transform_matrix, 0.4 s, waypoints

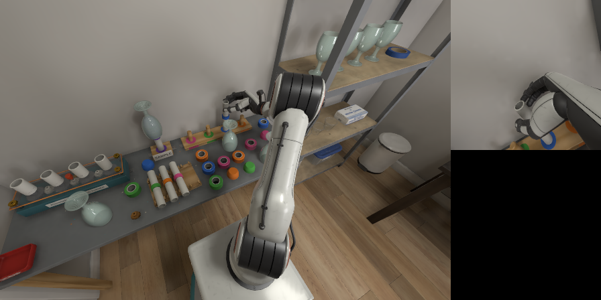R 722 -233 199, 48 78 -39, 86 -52 2, 46, tips 21 33 177, 34 100 178, 9 100 179, -14 59 87, -31 57 79. Base. Camera 11 121 763, 58 -28 -76, -44 -90 0
matrix: 0.189 0.856 0.480 0.722 0.346 -0.516 0.784 -0.233 0.919 0.018 -0.394 0.199; gripper: 0.046; thumb: 0.021 0.033 0.177; index: 0.034 0.100 0.178; middle: 0.009 0.100 0.179; ring: -0.014 0.059 0.087; little: -0.031 0.057 0.079
base: 0.000 0.000 0.000

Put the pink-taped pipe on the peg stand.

matrix: 0.316 0.825 0.468 0.715 0.360 -0.561 0.746 -0.219 0.878 -0.067 -0.474 0.290; gripper: 0.043; thumb: 0.021 0.034 0.177; index: 0.033 0.098 0.178; middle: 0.009 0.098 0.178; ring: -0.014 0.057 0.093; little: -0.030 0.056 0.084
